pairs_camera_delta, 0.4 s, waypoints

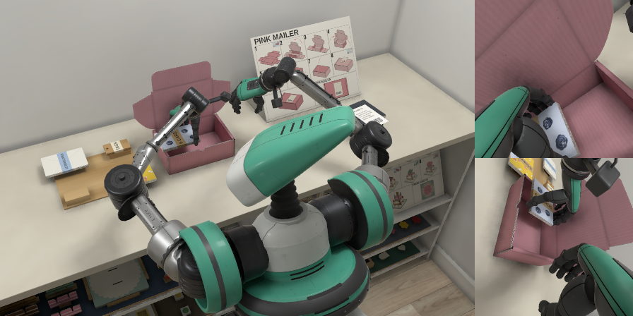R 33 -156 1609, 0 48 88, -100 -6 3, 44, tips 15 17 124, 21 76 125, 4 76 125, -13 77 121, -27 79 109. L -153 -82 1603, -2 75 66, 43 60 -67, 83, tips 15 4 124, 21 -94 125, 4 -95 125, -12 -95 122, -27 -90 109. Base. Camera 1890, 2 -75 -66

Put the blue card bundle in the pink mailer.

R: position x=-1 y=+0 z=+0 thumb thumb_x=-1 thumb_y=+0 thumb_z=+0 index index_x=+0 index_y=+0 index_z=+0 ring ring_x=+0 ring_y=+0 ring_z=+0 | L: position x=+2 y=+44 z=+45 rotation rx=+0.2 ry=+0.0 rz=-0.1 grip=-15 thumb thumb_x=-1 thumb_y=-17 thumb_z=+1 index index_x=+0 index_y=+10 index_z=+1 middle middle_x=+1 middle_y=+5 middle_z=+0 ring ring_x=+0 ring_y=+2 ring_z=+0 little little_x=+0 little_y=+1 little_z=+1
